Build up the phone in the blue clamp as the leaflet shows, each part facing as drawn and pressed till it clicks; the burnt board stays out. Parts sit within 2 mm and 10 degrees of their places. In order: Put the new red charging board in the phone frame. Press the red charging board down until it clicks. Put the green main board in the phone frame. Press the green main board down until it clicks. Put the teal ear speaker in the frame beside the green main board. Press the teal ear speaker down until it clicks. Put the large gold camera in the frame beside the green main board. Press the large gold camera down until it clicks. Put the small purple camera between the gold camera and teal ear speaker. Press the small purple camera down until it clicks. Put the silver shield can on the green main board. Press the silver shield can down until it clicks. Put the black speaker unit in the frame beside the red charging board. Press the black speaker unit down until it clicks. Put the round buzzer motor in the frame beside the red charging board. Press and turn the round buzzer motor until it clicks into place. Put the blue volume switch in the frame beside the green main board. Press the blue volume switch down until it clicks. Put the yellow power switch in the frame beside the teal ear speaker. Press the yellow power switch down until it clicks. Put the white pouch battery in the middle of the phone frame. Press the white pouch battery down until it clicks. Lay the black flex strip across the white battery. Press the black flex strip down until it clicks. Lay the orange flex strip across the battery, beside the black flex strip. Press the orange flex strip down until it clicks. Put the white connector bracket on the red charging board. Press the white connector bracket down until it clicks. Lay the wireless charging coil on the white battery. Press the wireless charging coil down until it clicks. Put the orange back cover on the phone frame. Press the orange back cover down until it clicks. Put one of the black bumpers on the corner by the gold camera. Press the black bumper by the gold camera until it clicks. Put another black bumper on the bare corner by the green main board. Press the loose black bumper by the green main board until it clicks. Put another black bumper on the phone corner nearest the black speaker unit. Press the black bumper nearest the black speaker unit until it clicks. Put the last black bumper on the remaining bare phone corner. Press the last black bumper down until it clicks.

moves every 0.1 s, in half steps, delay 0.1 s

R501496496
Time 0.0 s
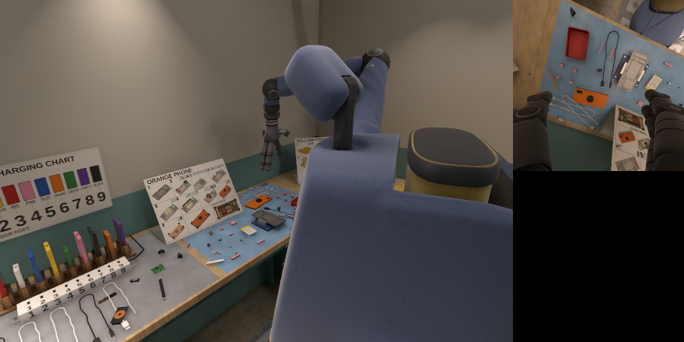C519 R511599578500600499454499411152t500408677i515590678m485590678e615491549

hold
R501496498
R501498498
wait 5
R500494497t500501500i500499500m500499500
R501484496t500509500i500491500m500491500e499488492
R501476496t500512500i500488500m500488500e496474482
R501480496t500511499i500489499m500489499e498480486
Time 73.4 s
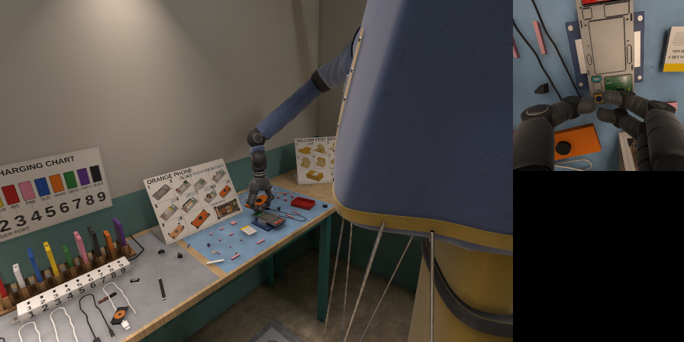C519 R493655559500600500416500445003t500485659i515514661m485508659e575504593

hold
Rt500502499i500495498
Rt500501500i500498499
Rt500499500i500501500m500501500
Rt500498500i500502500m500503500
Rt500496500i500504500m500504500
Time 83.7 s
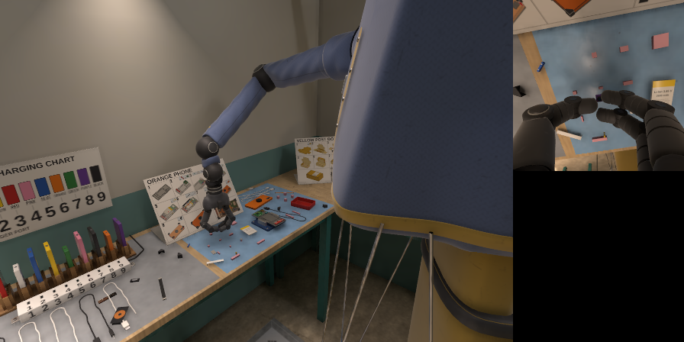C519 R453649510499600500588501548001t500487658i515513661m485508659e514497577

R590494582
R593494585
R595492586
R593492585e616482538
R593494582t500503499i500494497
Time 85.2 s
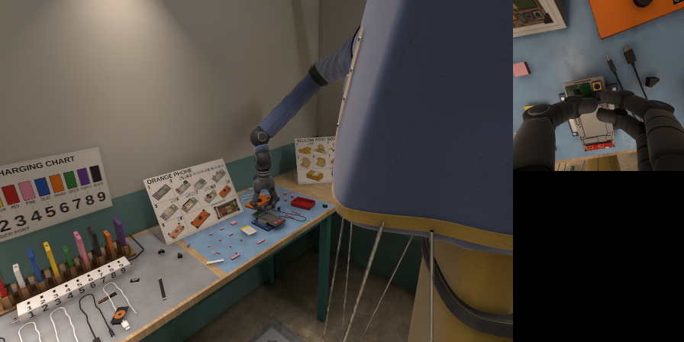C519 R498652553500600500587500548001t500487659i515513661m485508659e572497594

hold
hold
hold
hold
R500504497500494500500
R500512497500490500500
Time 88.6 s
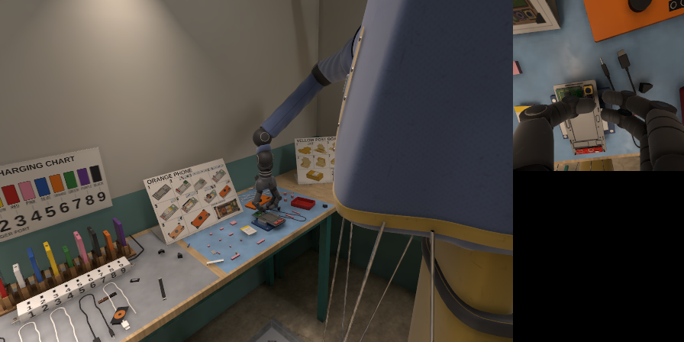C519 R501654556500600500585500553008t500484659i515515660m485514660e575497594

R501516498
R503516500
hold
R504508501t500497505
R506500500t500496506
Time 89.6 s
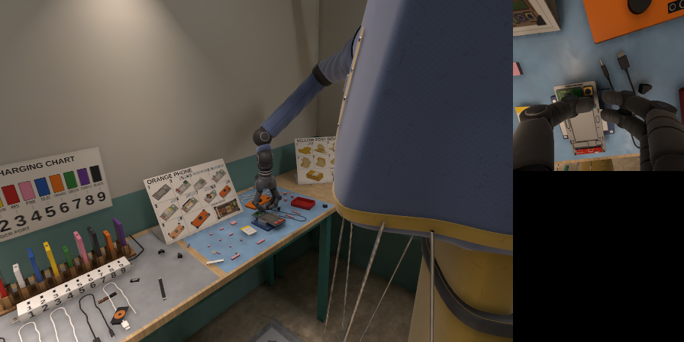C519 R500653557500600500585500553011t500481662i515515660m485514660e576497594

Rt500502497
hold
R498494496t500496499i500504500m500505501
R494488489
R484484478500508500500m500504500e482496500
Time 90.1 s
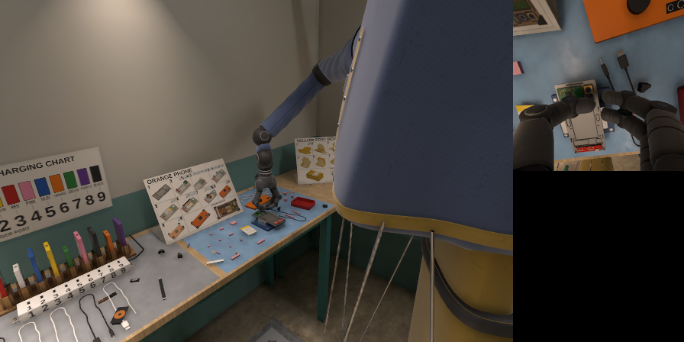C519 R500652556500600500585500553013t500481659i515516660m485517660e576497594

R474486463500520500500i500502500e464500498
R463490451500536500500e453508496
R457492443500552500500e443514492
R453494438500566500500
R452494437500576500500
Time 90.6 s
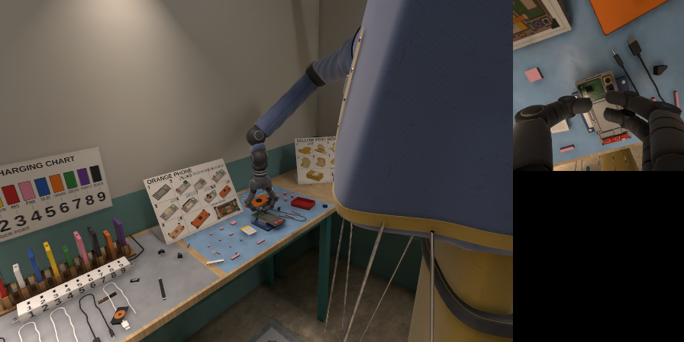C519 R491650545500600500597500525018t500479659i515519660m485519660e563499593

R451494438500580500500
R452496437500582500500
R452496437500580500500e435520483
R452494437500580500500e432516480
R451494438500582500500
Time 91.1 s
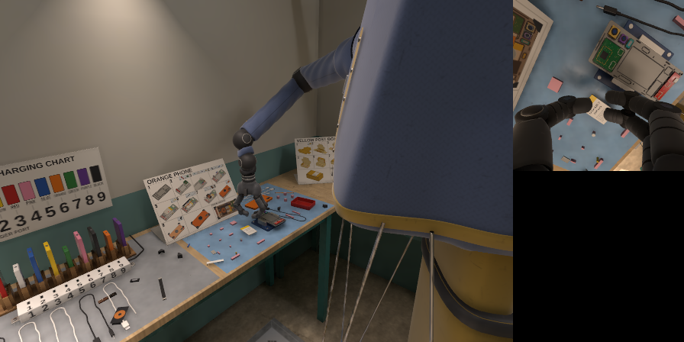C519 R479649530500600500589500455018t500479659i515519660m485519660e546504589

R453494438500582500500
R452494437500582500500
R452494437500580500500
R452496437500580500500e442526473
R453494438500580500500e439520470
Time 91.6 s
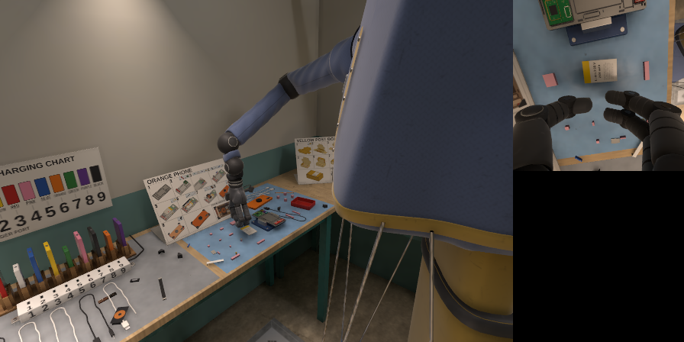C519 R466648514500600500536500407018t500479659i515519660m485519660e530511582

R451494438500580500500
R452494439500580500500
R453496438500580500500
R452496437500582500500
R453502438502578501500e445528460
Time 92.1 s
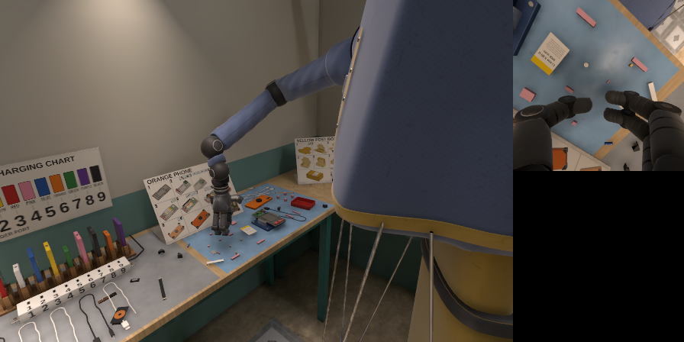C519 R453648498500600500465500406018t500479659i515519660m485519660e515518573

R455514439502572501500e448534457
R464526453500560500500e461536463
R478538470500548500500e481540473
R491538486502530501500e495530485
R500530494500512503500
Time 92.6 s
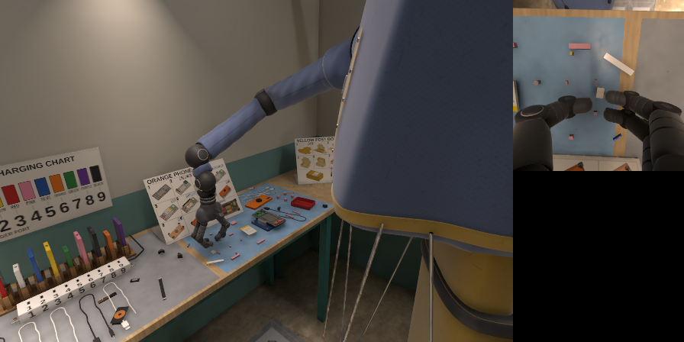C519 R444654487501600500421501439018t500479659i515519660m485519660e506527564

R503518497
hold
hold
R500498497500500500500
hold
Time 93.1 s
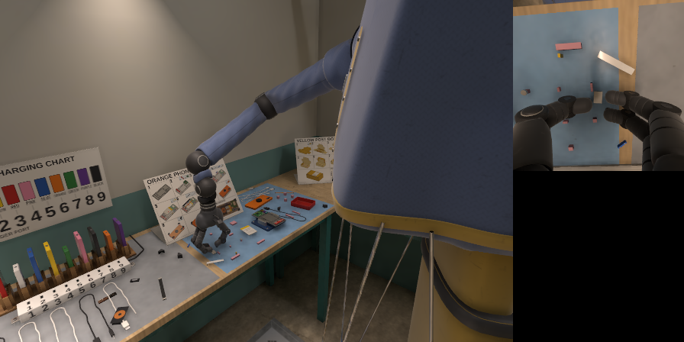C519 R443658487500600500419500441018t500479659i515519660m485519660e506528564

hold
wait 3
R501498498
R503504500500498500500
R503508500
R503510500500496500500
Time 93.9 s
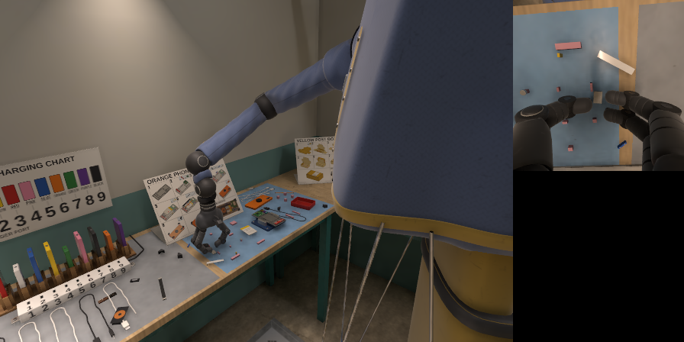C519 R444659487500600500420500440018t500479659i515519660m485519660e506529564

R503508497
R503510497
R501510496
R500510497
R501508498
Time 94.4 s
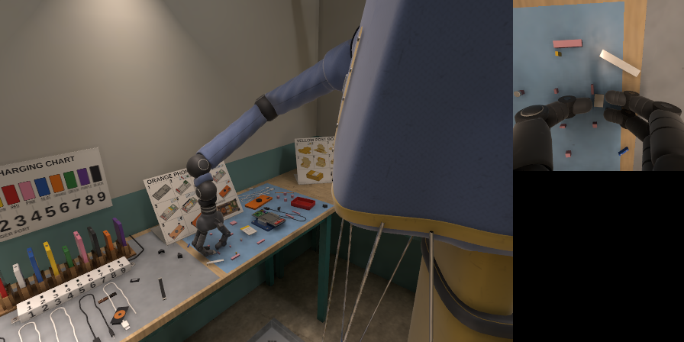C519 R444662487500600499421500439018t500479659i515519660m485519660e506531563

R501508498
R501504498
hold
R501498498
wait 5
Rt500506500i500495500m500495500
hold
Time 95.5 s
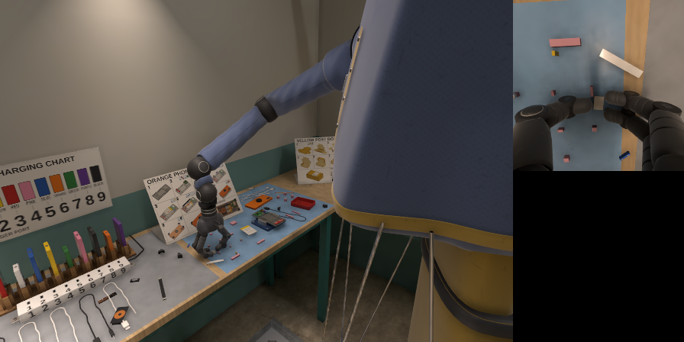C519 R444664487500600500421500439017t500479659i515519660m485519660e507532563

Ri500495500m500495500
Rt500503500i500495500m500495500
Rt500500499i500499499m500499499
Rt500502498i500498498m500498498
Ri500498498
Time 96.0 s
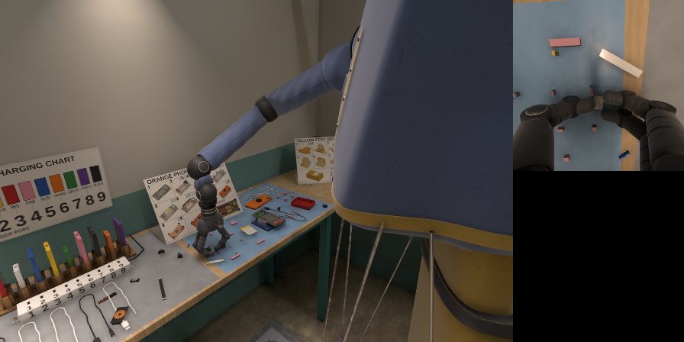C519 R444664487500600500421500439009t500483659i515515661m485515660e507531563

Rt500503498i500497499m500497499
hold
hold
R501482498
R503464500
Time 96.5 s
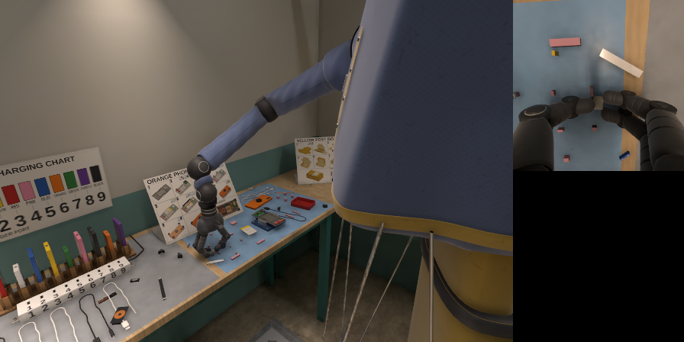C519 R444664487500600499421500439009t500483658i515515660m485515660e507531563

R508444507502488501500
R518436519500474500500
R536446544501460498500
R551464569501448498500e560454553
R562480581500436500500e574458555
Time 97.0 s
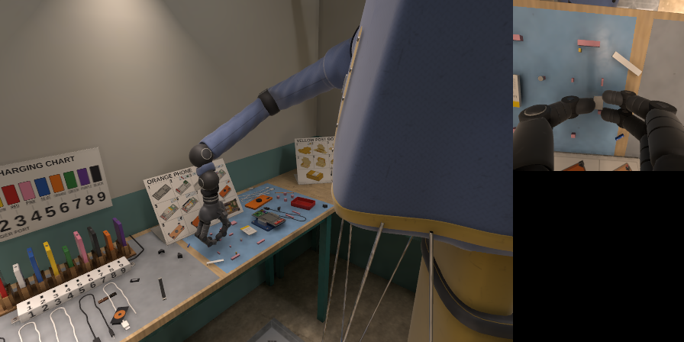C519 R449651494500600500435500424009t500483658i515515660m485515660e515521572

R561488585498430499500e579458553
R564494585500428497500
R561492585501428498500
R562494584500428500500
R564494585500426500500
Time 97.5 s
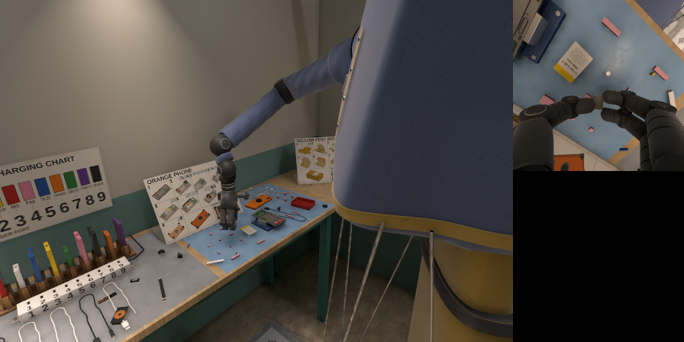C519 R464649517500600500493500400009t500483658i515515660m485515660e536512585

R563494582500428500500e586466533
R562492584500430500500e586462530
R562492587501434498500e590466528
R564494585503438500500e585472521
R554500572502452501500
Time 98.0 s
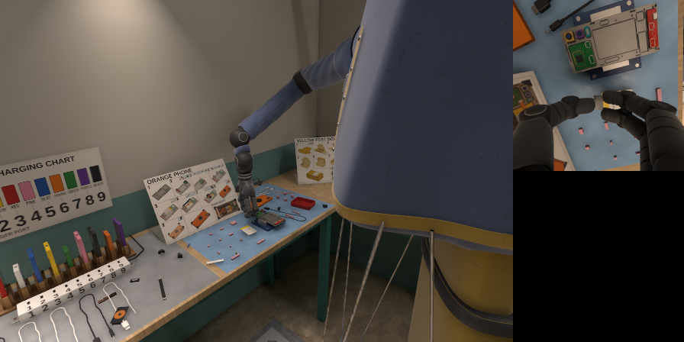C519 R481648539500600500553499415009t500483658i515515660m485515660e559503592

R543508557500466500500
R528518535500482500500
R511520515
R504514501
hold
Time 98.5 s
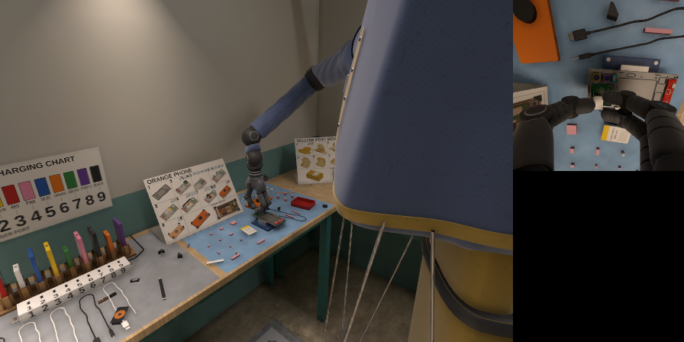C519 R489652550500600499570500428009t500483658i515515660m485515660e567502593

hold
R501496498
R501496498500498500500
hold
hold
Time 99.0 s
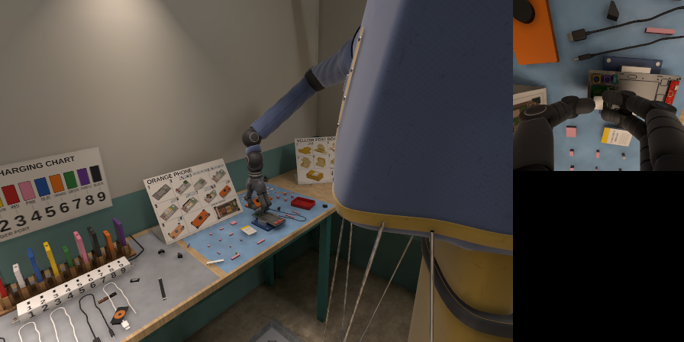C519 R489652550500600500570500429009t500483658i515515660m485515660e567502593

hold
R500506497
R500512497500502500500
R501510498
hold
hold
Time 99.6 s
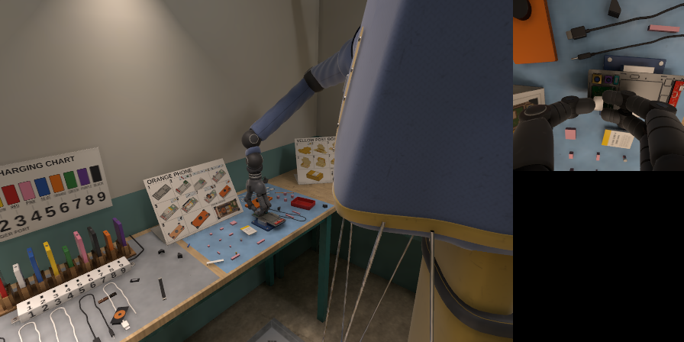C519 R488654550500600499570499428009t500483658i515515660m485515660e566503593

hold
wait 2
R503500497
R503502497
hold
R500500497
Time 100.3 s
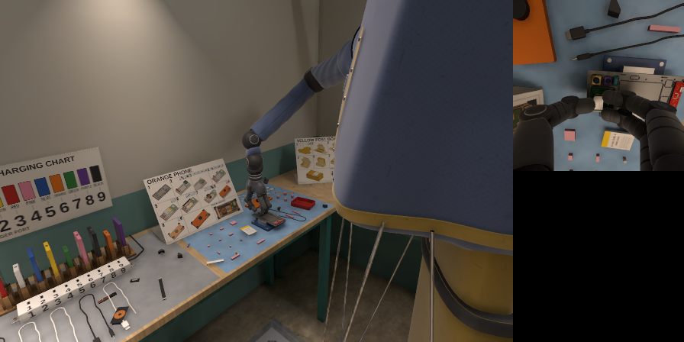C519 R489655550500600499570499428009t500483658i515515660m485515660e566504593

hold
hold
hold
Rt500501500i500498499m500498499
Rt500499500i500499500m500499500
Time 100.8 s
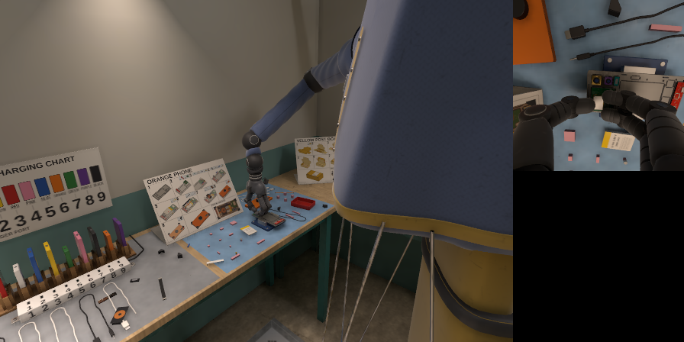C519 R489655550500600499570499428009t500483659i515515660m485515660e566504593

Rt500498500i500502500m500502500
Rt500498500i500503500m500503500
R501496498
hold
R503494497
R503490497
